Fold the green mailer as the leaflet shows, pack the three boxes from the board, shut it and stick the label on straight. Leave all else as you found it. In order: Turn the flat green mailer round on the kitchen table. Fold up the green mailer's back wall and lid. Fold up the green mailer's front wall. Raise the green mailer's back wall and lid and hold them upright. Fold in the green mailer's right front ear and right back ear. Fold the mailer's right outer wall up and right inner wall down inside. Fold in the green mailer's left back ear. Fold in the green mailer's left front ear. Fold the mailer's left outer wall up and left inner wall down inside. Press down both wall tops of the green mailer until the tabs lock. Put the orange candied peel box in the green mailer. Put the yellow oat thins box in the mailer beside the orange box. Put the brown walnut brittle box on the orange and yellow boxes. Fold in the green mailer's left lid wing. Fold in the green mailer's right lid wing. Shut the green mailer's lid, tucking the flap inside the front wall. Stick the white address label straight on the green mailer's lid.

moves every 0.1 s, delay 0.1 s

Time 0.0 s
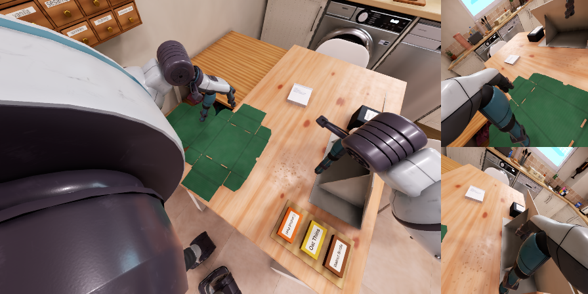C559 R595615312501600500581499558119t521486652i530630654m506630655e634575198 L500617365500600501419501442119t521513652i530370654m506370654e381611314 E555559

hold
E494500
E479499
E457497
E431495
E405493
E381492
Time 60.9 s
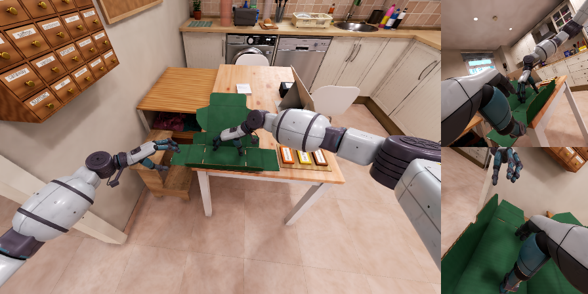C548 R513660391496600502404496527119t522487652i530630654m506628656e616576308 L445642365566571523446567448080t522491653i529392655m506391655e361616235 E504548

R506500481500513502500 L496500532488488495500t500497500i500501500m500501500e497492519
R506501481500513502500 L497500531489487495500t500491500i500505500m500503500
R505502482500512501500 L498501529489488495500t500499500i501501500m500501500
R503500486500509501500 L500501525490489496500t500501500
R502501490500506501500 L502503520492491498500
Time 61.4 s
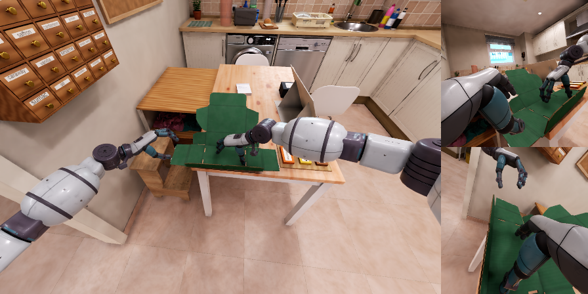C548 R516660381495600504414493551119t521486652i530630654m506630654e629572301 L443642383569569522469555423069t522485653i530397655m506395655e360611247 E504548

R500501492500504500500e504499497 L504504517493492498500
R498501493500503500500 L504504515493493498500
R496500494500502500500 L504504514494495498500
R496501494499502500500 L504505514494495498500
R495501494 L504506515494495498500e499489517
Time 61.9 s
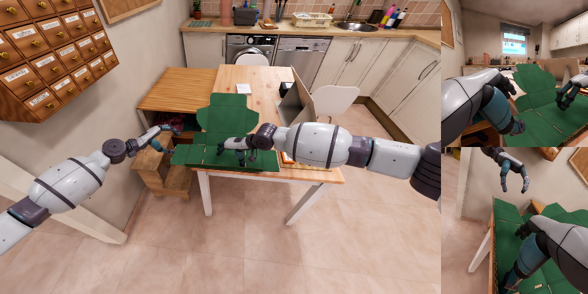C548 R516660377494600504418493556119t521486652i530630654m506630654e630573300 L445643391569569521482545413072t521488653i530396655m506395655e358605256 E504548

R495501495500501500500 L504505515495495498500e499488518
R495500495 L504506515495495498500e500490517
R495500494500502500500 L504505514494496498500e501490517
R495500494 L504504514494496498500
R496500494500501500500 L503505515494495498500
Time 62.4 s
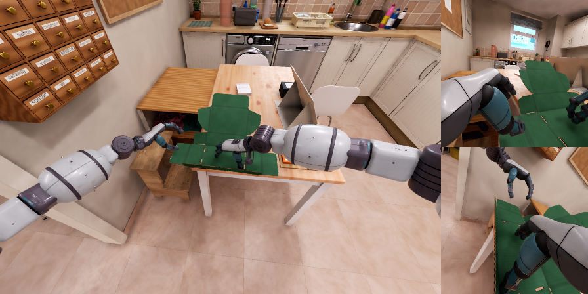C548 R513661374495600504419493558119t521486652i530630654m506630654e630574299 L447646400571568520492536407072t521488653i530396655m506395655e359600265 E504548

R496501494500501500500 L504506515494495498500
R495501496 L504505515494495498500
R496500502500498500500t501499500 L506508517492495497500
R497498509499495499500 L507511520490495497500
R498496517499492498500 L508513521488496496500
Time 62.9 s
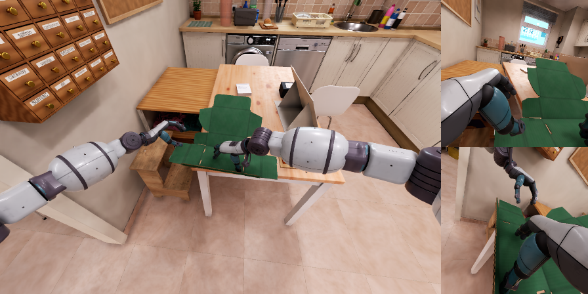C548 R511660373495600504418494557119t521486652i530630654m506630654e628574301 L449650409573566517502523403072t521488653i530396655m506395655e362595277 E504548

R498495520499489498500e486483518 L508514521488496496500
R499496515499492499500e489488513 L506511515492497497500
R500497508499496500500e495494506 L502505508496498499500
R500499502
hold
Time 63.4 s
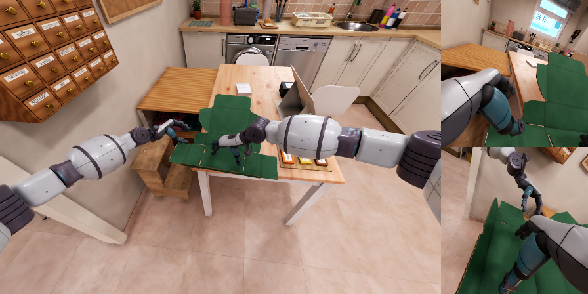C548 R510659380497600501411496546119t522486652i530630654m506630654e624569306 L453655416576564511508508401072t521488653i530396655m506395655e367596283 E504548

Rt500501500
hold
R500501500
L501500500
hold
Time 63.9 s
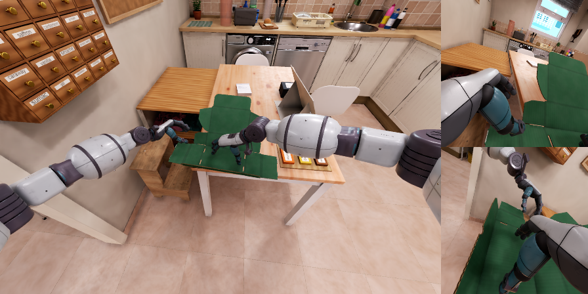C548 R510659380497600501411496546119t522487652i530630654m506630654e624569306 L452654416576564511508508401072t521488653i530396655m506395655e367595283 E504548

hold
hold
R501501499500501500500
R505503492501506501500
R508505485501512501500
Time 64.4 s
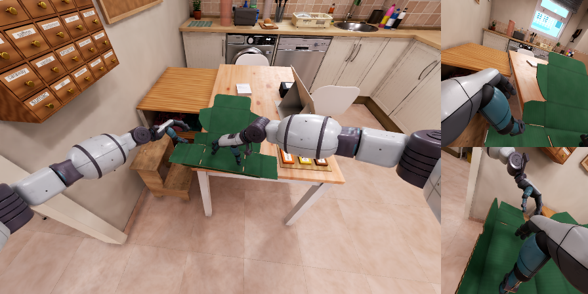C548 R511659379496600502413496550119t522487652i530630654m506630654e625569305 L453655416576564511508508401072t521488653i530396655m506395655e368595283 E504548

R507505483501512502500
R503503485501510502500
R499503487501506501500
R496502489501503500500
R494501492500500500500 L500502501500501500500
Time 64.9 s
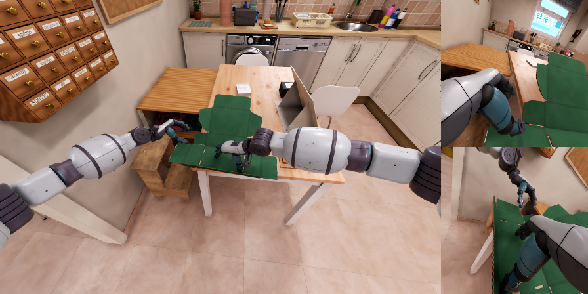C548 R512661371495600505422493563119t521487652i530630654m506630654e631575298 L453654416576564511508508401072t521488653i530396655m506395655e367595284 E504548

R494501496499498499500t500499500 L501503503499502500500
R496500508499493499500 L503506507498504499500
R498499519499489498500e486478521 L505509510498507499500
R499500523498487498500 L506511510498507499500
R500502520498487497500 L504508509498506499500
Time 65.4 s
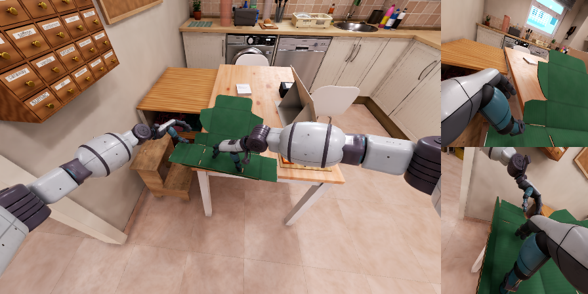C548 R510661376497600502414496551119t521486652i530630654m506630654e625568305 L455658419577563503499505400072t521488653i530396655m506395655e375602287 E504548

R501505512499489497500 L502504505
R501508504499492498500 L501501501500501500500
R501510501e494503503
R500510500
R500509499
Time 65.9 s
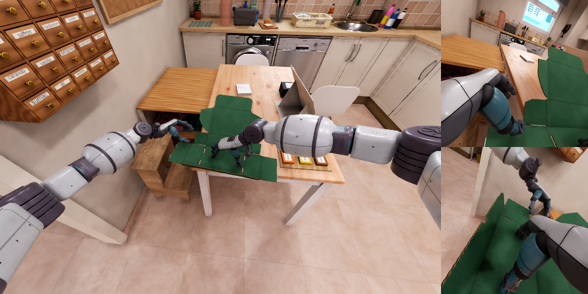C548 R511664380499600501408499540119t521486652i530630654m506629654e621569309 L455659420578563500496505400072t521488653i530396655m506395655e378603289 E504548

R501508499499500499500
Rm500501501
Rm500501501
Rt500501500
Rm500502501
L500500501
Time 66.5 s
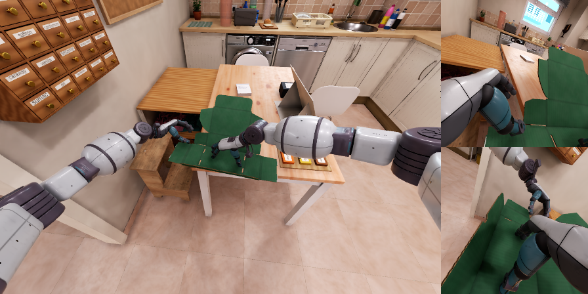C548 R511664380498600502408498540119t521486652i530630654m506630654e621569308 L455659420578563500496504400072t521488653i530396655m506395655e378603289 E504548

hold
L500500501
Rt500502501
Rm499502501
hold
L501501501
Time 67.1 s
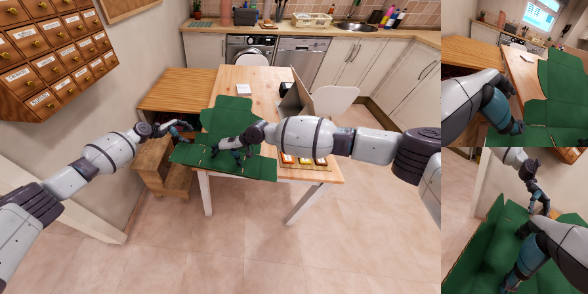C548 R511664380498600502408498540119t521486652i530630654m506630655e621569308 L455659420578563500496505400072t521488653i530396655m506395655e378603289 E504548

Rt501501500 L510505498499504498500
L522509495498509495500
R500508500m499503500 L530510494498509494500e522513509
L532506495499506495500
Rt500502500 L531504494499504496500
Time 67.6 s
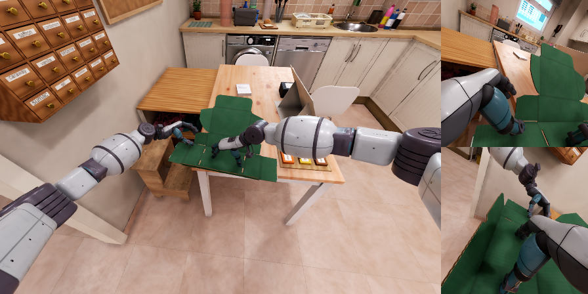C548 R511664380498600502408497540119t522486651i530630654m506630655e621569308 L465661418581558490486503401072t521488653i530396655m506395655e386608292 E504548

L530504492499503495500
Rt500503500 L530503491499502496500
Rt500504501 L531502490499502497500
Rt500505501 L527501488500503498500m499500500
Rt501506501m499503500 L520500487502505498500e502504497
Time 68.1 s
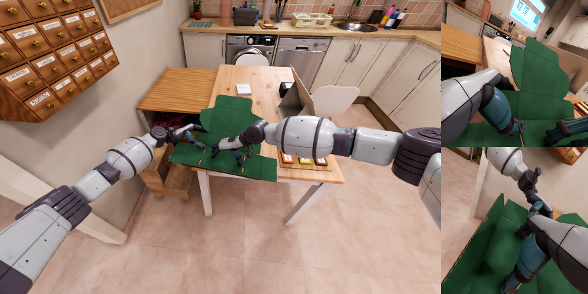C548 R511664380498600502408497540119t522487651i530630654m506630654e621569308 L482662412584552485481503402072t521488653i530396655m506396655e392613292 E504548

L511498486505507500500e499503496
L504496485508509501500e498503494
Rt500503501 L499496486510510501500i499500500
L498497487511511502500
L498499490511512502500
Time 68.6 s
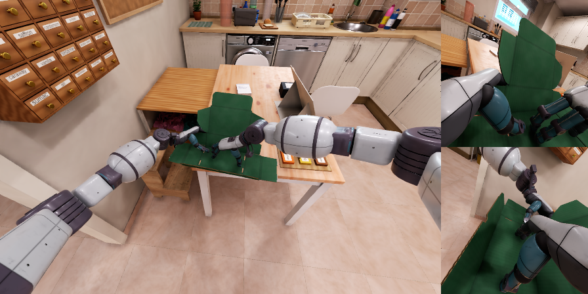C548 R511664380499600501408498540119t522490652i530630654m506630654e621569309 L485660404581555480467516407072t521488653i530396655m505396655e391615289 E504548

L498500494510511501500
L499502497507507501500
Rm499504501 L500501499504504501500i501500500
hold
hold
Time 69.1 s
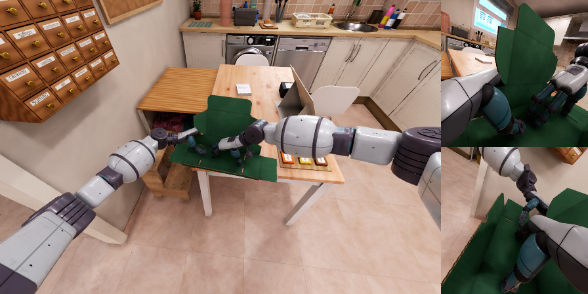C548 R511664380498600501408498540119t522490652i530630654m506630655e621569308 L484660401577560478454527416072t521488653i529396655m505396655e393617289 E504548

hold
Rm499504500 L500502501i501501499
hold
Rt500502501
L500501501
Rt500502500
Rt500501499m499504499 L500502499i500500501
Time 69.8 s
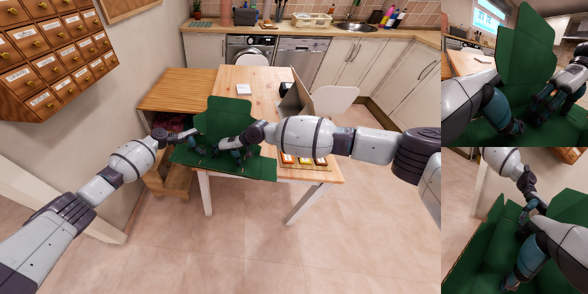C548 R511664380498600501408498540119t522491653i530630654m506630655e621569308 L485660401577560477454527416072t521488653i530396654m505396655e393617289 E504548

L499503497
Rt500502501 L499505497i499501501
L499507498
L500508498t499502500
L501509499t497503500
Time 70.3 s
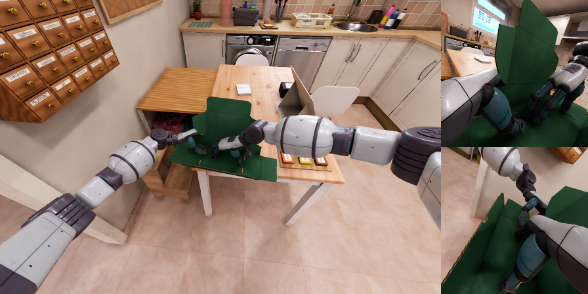C548 R511664380499600501408499540119t522490652i530630654m505631654e621569309 L484661400577560477454527416070t524485653i530394655m505396655e393617289 E504548

L501509499t496505500i500503500
Rt500501500m500502501 Lt494506500
hold
Lt492507500i500504500
Lt491508500
Lt491509500
Rt501501500 Lt490509499i500504499
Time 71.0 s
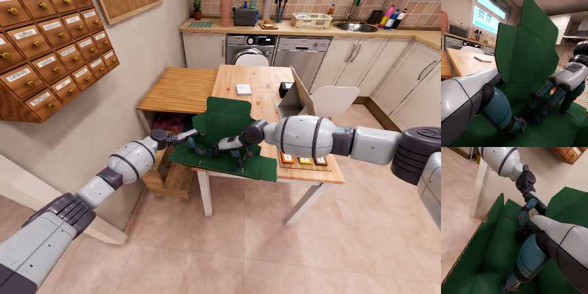C548 R511664380499600501408498540119t522491652i530630654m506631654e621569309 L484661400576560477453526415069t525485654i529395655m505396655e393617289 E504548

Lt489510499
Rm500501500
Rt501502500 Lt488511499i501503500
R500507500t500507503i500499500m500499500
R503494499500501501500t500510502i500496501m500495500 Lt487512499
R508476497502503505500t499512501i500493501m500491500 L501509498t487512498
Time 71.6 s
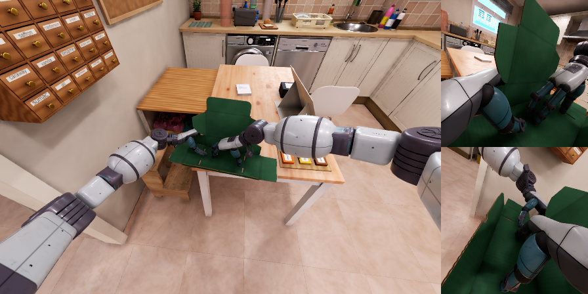C548 R511664380499600501408498540117t522492653i530629654m506631654e622569308 L484661400576560476454526415069t524486653i530396654m505396655e393617289 E504548

R513465498503506509500t500509499i500491500m500489500e529488482 Lt486512498
R517466498502508510500t500506499i500490500m500489500 Lt485512498
R520474498501510510500t500502500i500490500m500489501 Lt484512498
R524479499501513511500t500504500i500494500m500489500 Lt484513498i500502501
R526482499500514512500i500494500m500495500 Lt484513498i500501501
